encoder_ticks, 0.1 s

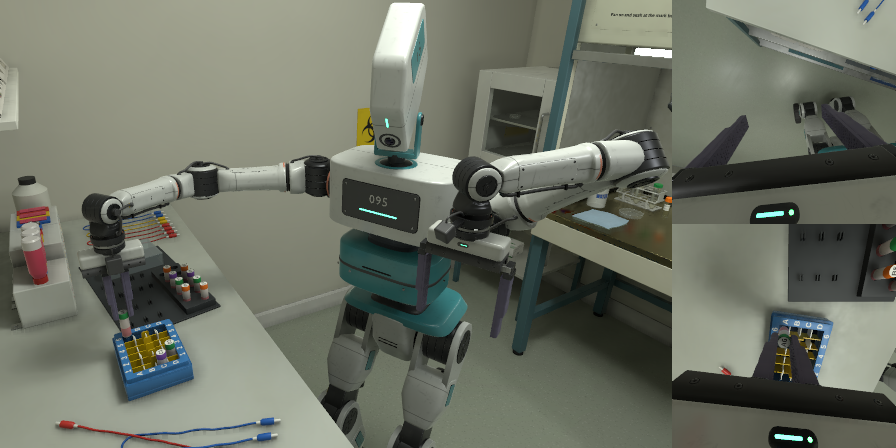R joints 89 50 -83 60 -94 95 -55, 560 -436 128, 0 0 -100, -91 42 0, 20. L joints -15 129 35 119 -50 85 -136, 342 278 280, 0 0 -100, 0 -100 0, 128. Torso joints 337. Base. Camera 1074 496 781, -76 -50 -41, -56 83 2
3060,2621,1106,2735,983,3132,1422,20,1882,3511,2449,3405,1479,3011,505,128,337,0,0,2048

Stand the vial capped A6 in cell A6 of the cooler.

3026,2624,1103,2739,979,3096,1423,0,1882,3511,2449,3405,1479,3011,505,128,337,0,0,2048
